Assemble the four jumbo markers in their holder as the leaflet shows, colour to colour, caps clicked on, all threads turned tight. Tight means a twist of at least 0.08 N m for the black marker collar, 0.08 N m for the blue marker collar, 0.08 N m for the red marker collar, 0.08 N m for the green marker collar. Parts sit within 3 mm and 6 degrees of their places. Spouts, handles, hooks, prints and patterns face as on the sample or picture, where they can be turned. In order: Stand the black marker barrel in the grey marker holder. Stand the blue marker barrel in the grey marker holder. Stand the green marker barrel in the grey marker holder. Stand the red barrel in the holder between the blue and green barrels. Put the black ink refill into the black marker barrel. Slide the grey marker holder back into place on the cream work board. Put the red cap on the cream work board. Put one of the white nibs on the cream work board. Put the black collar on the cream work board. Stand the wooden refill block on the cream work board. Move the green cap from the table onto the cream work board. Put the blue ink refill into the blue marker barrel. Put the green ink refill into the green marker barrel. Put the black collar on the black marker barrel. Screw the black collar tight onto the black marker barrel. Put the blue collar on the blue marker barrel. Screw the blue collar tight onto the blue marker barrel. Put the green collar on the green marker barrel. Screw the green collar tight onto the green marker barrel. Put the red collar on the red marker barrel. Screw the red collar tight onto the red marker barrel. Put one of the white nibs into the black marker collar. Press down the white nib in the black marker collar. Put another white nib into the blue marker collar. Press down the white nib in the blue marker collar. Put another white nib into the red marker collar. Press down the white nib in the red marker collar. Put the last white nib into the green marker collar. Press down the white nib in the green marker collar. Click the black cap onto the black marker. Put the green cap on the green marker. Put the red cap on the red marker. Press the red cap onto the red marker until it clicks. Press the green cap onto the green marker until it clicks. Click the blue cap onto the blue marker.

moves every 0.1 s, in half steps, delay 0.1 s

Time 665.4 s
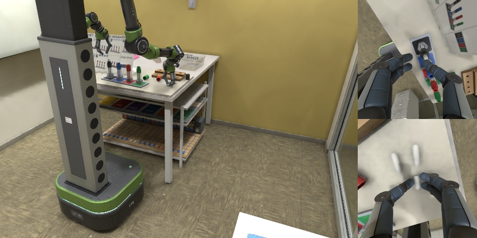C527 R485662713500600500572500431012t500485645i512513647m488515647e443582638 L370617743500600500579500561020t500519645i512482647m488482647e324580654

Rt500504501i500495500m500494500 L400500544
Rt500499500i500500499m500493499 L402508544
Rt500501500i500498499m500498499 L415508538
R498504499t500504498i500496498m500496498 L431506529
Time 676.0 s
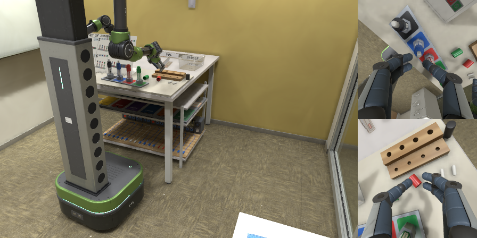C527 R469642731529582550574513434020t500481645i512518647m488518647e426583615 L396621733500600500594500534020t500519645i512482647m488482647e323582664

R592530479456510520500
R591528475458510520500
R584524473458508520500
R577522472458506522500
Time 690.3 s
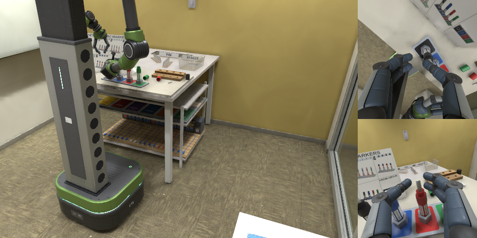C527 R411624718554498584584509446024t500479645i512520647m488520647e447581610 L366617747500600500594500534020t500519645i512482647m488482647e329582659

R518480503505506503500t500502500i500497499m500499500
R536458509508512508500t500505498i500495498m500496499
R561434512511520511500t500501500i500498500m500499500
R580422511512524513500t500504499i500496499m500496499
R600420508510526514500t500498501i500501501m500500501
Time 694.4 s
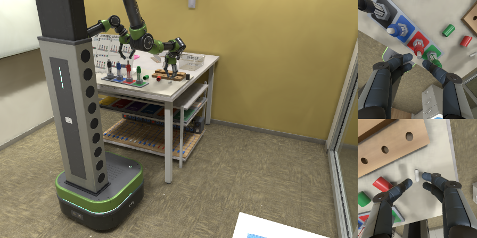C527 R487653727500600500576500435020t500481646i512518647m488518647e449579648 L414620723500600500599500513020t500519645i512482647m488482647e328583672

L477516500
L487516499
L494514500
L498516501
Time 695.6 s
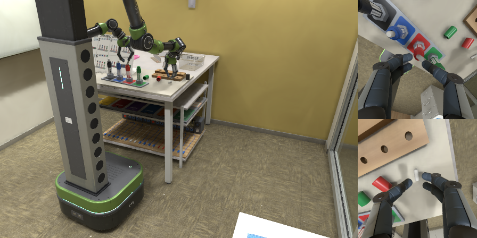C527 R487653726500600500576500435020t500481646i512518647m488518647e449579648 L412625724504600502599496513019t500518643i512482647m488482647e325583669

L484530494t500502504
L486520495t500503505
L489510497
L491498496
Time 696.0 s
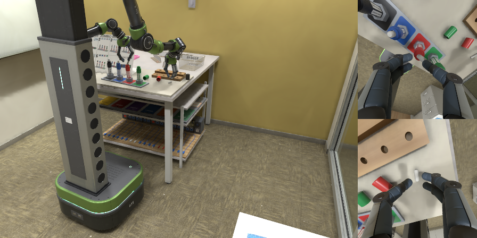C527 R487653726500600500576500435020t500481646i512518647m488518647e449579648 L411624724504600501599496513020t500519645i512482647m488482647e325583669

L493482498
L493476496
L495482495t500497500
Lt500498499
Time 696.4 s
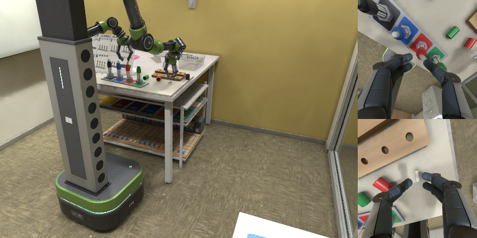C527 R487653727500600500576500435020t500481646i512518647m488518647e449579648 L410622724501600500599499513022t500521648i512482647m488482647e325583669

Lt500498498
hold
Lt500500498
L502500499
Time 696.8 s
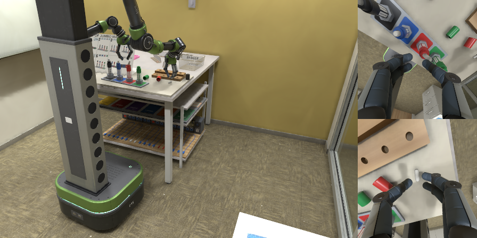C527 R487653727500600500576500435020t500481646i512518647m488518647e449579648 L410621724500600500599500513020t500519646i512482647m488482647e326583670

L508498498
L515496496
L520494497
L520496497
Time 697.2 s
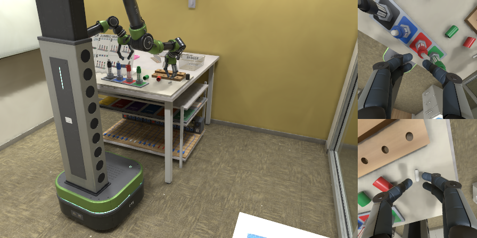C527 R487653727500600500576500435020t500481646i512518647m488518647e449579648 L412621723500600500599500513020t500519645i512482647m488482647e326583670

L513496496
hold
L501498498
hold
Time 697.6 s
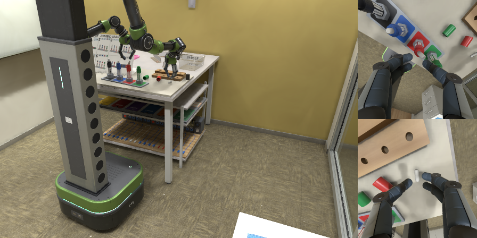C527 R487653727500600500576500435020t500481646i512518647m488518647e449579648 L414621723500600500599500513020t500519645i512482647m488482647e328583672

hold
L499506502
L500510506
L500516506
L499516504
L498514501
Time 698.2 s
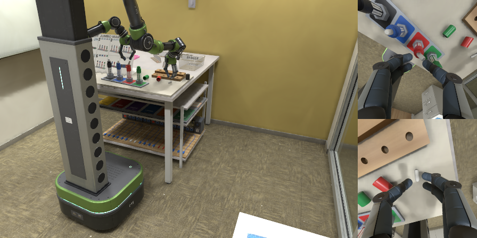C527 R487653727500600500576500435020t500481646i512518647m488518647e449579648 L414622724500600500599500513020t500519645i512482647m488482647e328583672

L498510499
L491504496
L484500496
L476498496
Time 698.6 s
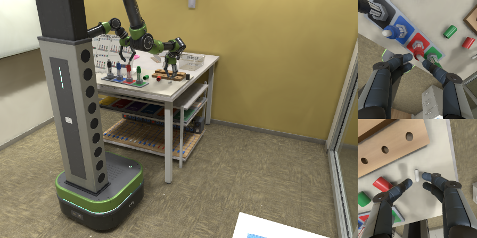C527 R487653727500600500576500435020t500481646i512518647m488518647e449579648 L414624724500600500599500513020t500519645i512482647m488482647e328583672

L472498495
L474498495
L480498495
L487498497
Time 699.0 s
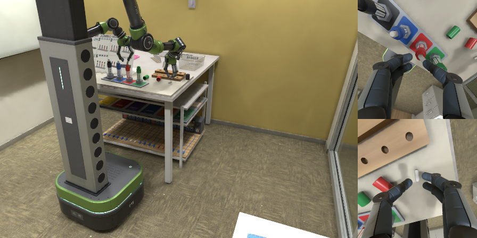C527 R487653727500600500576500435020t500481646i512518647m488518647e449579648 L410624724500600500599500513021t500520645i512482647m488482647e325583669

Lt500498500
L499500498
L504502499
L510502499t500498500
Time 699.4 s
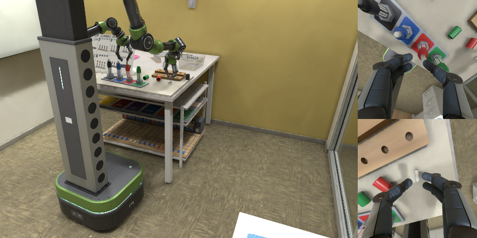C527 R487653727500600500576500435020t500481646i512518647m488518647e449579648 L409623724500600500599500513021t500520646i512482647m488482647e325583669

L515500500
L513494501
L508488500
L512484497
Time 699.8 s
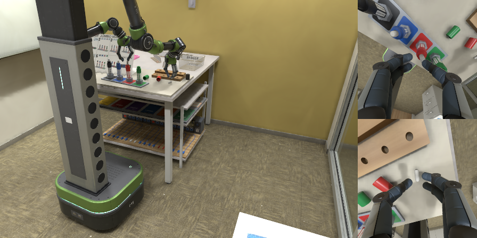C527 R487653727500600500576500435020t500481646i512518647m488518647e449579648 L411623724500600500599500513019t500518645i512482647m488482647e326583670

L519484495t500501500
L517488493
hold
L503496497
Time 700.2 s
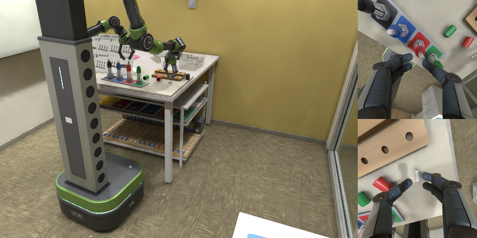C527 R487653727500600500576500435020t500481646i512518647m488518647e449579648 L414621723500600500599500513020t500519646i512482647m488482647e328583671

hold
hold
hold
L492506500
L488512501
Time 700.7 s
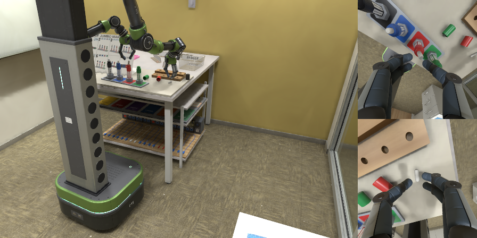C527 R487653727500600500576500435020t500481646i512518647m488518647e449579648 L414621723500600500599500513020t500519646i512482647m488482647e328583672

L487518499498500501500
L491518498
L496514499
L496510499
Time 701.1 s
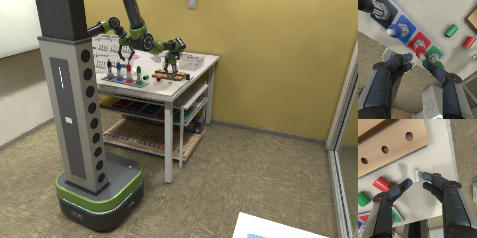C527 R487653727500600500576500435020t500481646i512518647m488518647e449579648 L413623723500600499599500513020t500519646i512482647m488482647e327583671

L494506500
L487504499
L482502501
L478502502
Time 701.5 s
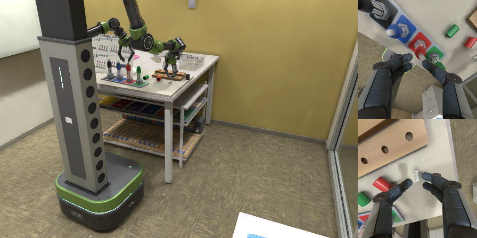C527 R487653726500600500576500435020t500481646i512518647m488518647e449579648 L412624724500600499599500513019t500518645i512482647m488482647e327583670

L480502501
L484504500
L487504499
L492504500
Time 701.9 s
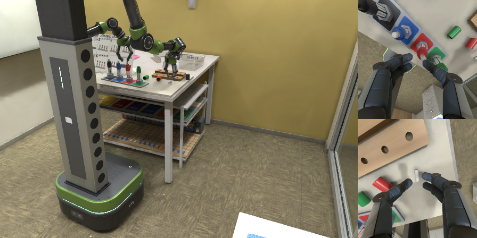C527 R487653726500600500576500435020t500481646i512518647m488518647e449579648 L410624724501600499599500513021t500520645i512482647m488482647e325583669

L498504499
L503504497
L509504495
L512502497
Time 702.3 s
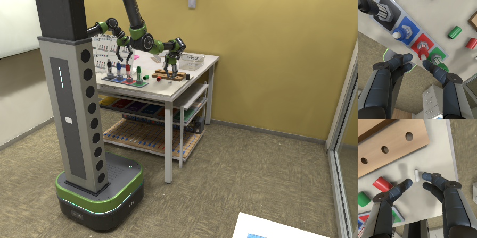C527 R487653726500600500576500435020t500481646i512518647m488518647e449579648 L410624724500600499599500513020t500519645i512482647m488482647e325583669

L510496497
L508490498t500501501
L513482496
L521478494
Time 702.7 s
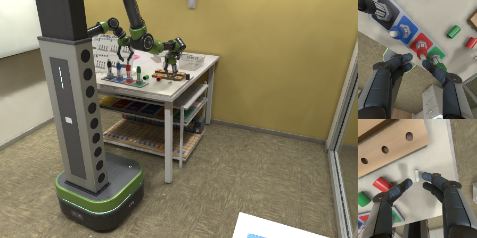C527 R487653727500600500576500435020t500481646i512518647m488518647e449579648 L411624724500600499599500513020t500519646i512482647m488482647e326583670

L519482495
hold
Lt500499499
hold
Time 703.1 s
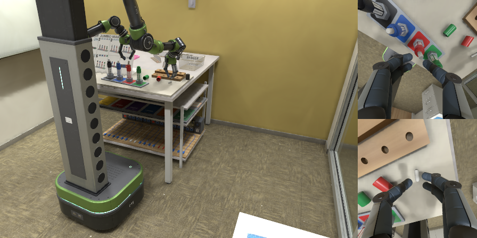C527 R487653727500600500576500435020t500481646i512518647m488518647e449579648 L414621723500600499599500513021t500520646i512482647m488482647e328583672

hold
L490506501
L484514502502500499500
L484520500
L489518499
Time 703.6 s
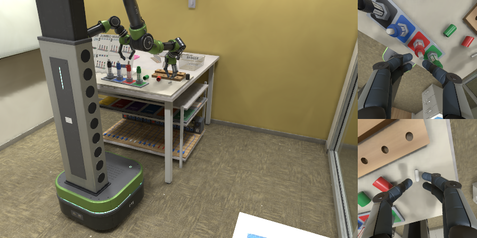C527 R487653727500600500576500435020t500481646i512518647m488518647e449579648 L413622724500600499599500513020t500519645i512482647m488482647e328583671

L496514499
L496510499
L494506500
L487504499
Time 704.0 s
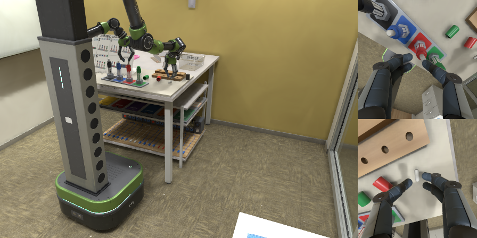C527 R487653726500600500576500435020t500481646i512518647m488518647e449579648 L412624724500600500599500513019t500518645i512482647m488482647e327583671

L483504498t500501501
L479504500t500502501
L481504499
L483504498
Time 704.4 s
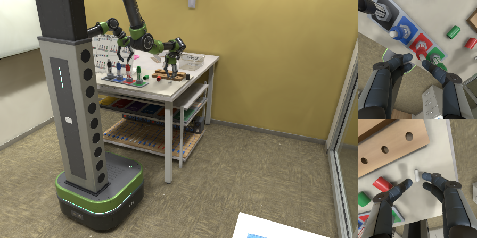C527 R487653726500600500576500435020t500481646i512518647m488518647e449579648 L411624724501600500599499513019t500519645i512482647m488482647e325583669

L487504497t500501501
hold
L498504499t500500501
L503504497
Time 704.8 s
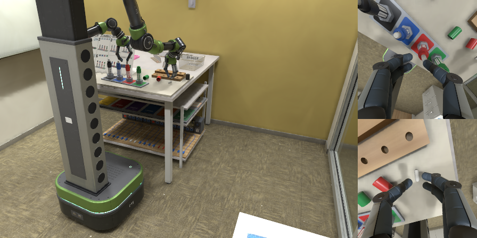C527 R487653726500600500576500435020t500481646i512518647m488518647e449579648 L409624724501600500599499513022t500521646i512482647m488482647e324583668

L510506497t500499500
L513504496t500499500
L510498497
L508490498
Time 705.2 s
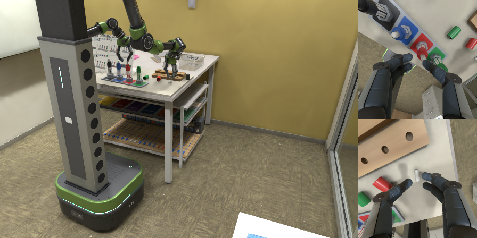C527 R487653727500600500576500435020t500481646i512518647m488518647e449579648 L410624724501600500599499513020t500519646i512482647m488482647e325583669

L513482496
L521476494
L519480495
hold
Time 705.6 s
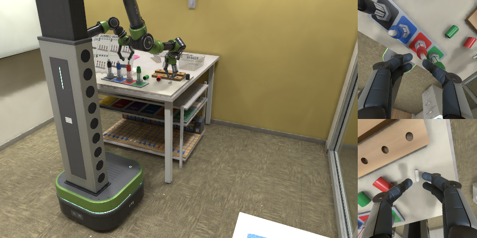C527 R487653727500600500576500435020t500481646i512518647m488518647e449579648 L413622724500600500599500513020t500519646i512482647m488482647e327583671

hold
hold
hold
L492506502
L487512504
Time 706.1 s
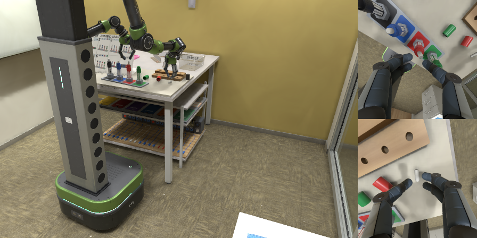C527 R487653727500600500576500435020t500481646i512518647m488518647e449579648 L414621723500600500599500513020t500519646i512482647m488482647e328583672

L485518504
L490518501
L494514500
L498510499
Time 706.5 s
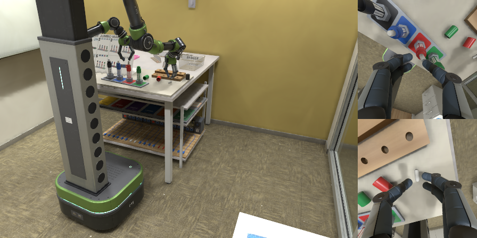C527 R487653727500600500576500435020t500481646i512518647m488518647e449579648 L413623724500600500599500513020t500519646i512482647m488482647e327583671

L493506498
L489502497
L482502497
L481502497
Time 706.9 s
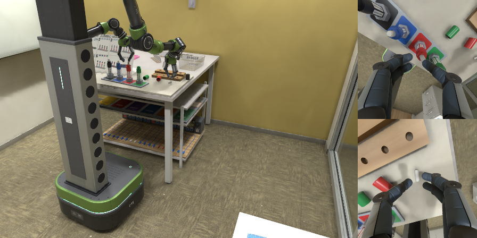C527 R487653727500600500576500435020t500481646i512518647m488518647e449579648 L412624724500600500599500513020t500519646i512482647m488482647e326583670

L481502497t500501500
L484502496
hold
hold
